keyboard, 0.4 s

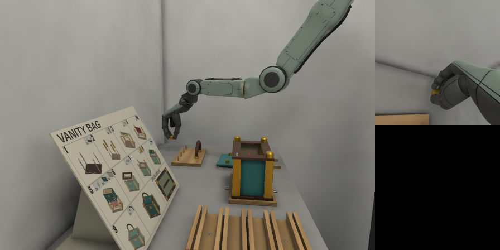R -76 298 1341, 0 100 0, -83 -1 56, 11, tips 20 39 149, 31 69 150, 7 69 150, -13 50 71. Base. Camera 373, 0 18 98, 100 1 0

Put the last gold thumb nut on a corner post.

> d3 r6 s6 q1 x11 ring -1 2 -2
